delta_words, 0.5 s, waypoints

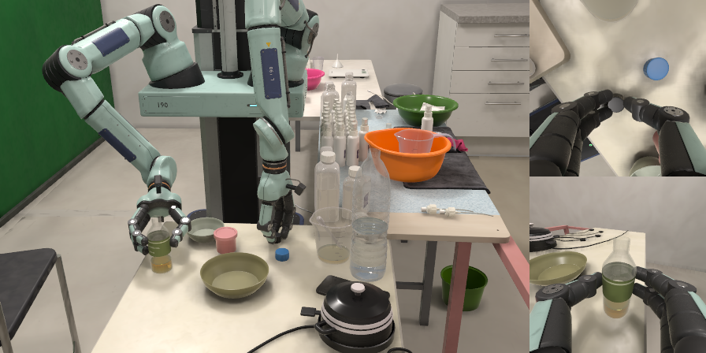R -267 665 1176, 14 26 -96, -99 0 -14, 43, tips 0 -33 176, 15 32 178, -15 34 178. L 10 712 1290, 0 100 0, -50 0 -87, 16, tips 0 21 176, 15 -17 178, -15 -20 177. Camera 737, -1 39 92, 100 3 0

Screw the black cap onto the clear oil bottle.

R right 0 close 15t500534485i500473491m500472491 L up 55 near 1 close 15t500477489i500520491m500518492
